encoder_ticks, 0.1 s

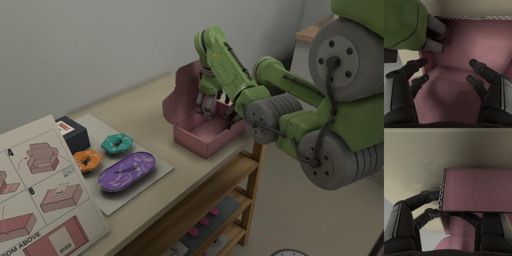R joints -16 -35 59 84 23 -101 -45, 487 -113 18, 44 -4 -90, -1 100 -5, 6, tips 18 -12 128, 18 10 125, -18 9 130, -18 -12 129. L joints -23 -6 74 43 55 -124 -19, 518 -35 94, 9 -27 -96, -1 96 -27, 78, tips 18 47 147, 18 -46 147, -18 -47 147, -18 47 147. Torso joints 691. Base. Camera -2 671 603, 54 -62 -57, -74 -67 1
1864,1654,2718,3008,2304,899,1541,6,18,-12,128,18,10,125,-18,9,130,-18,-12,129,1787,1980,2891,2536,2677,633,1832,78,18,47,147,18,-46,147,-18,-47,147,-18,47,147,691,0,0,2048

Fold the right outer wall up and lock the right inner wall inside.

1874,1652,2716,3010,2309,903,1530,5,18,-11,128,18,10,124,-18,1,126,-18,-5,127,1779,1989,2886,2530,2670,636,1836,78,18,47,147,18,-46,147,-18,-47,147,-18,47,147,691,0,7,2048
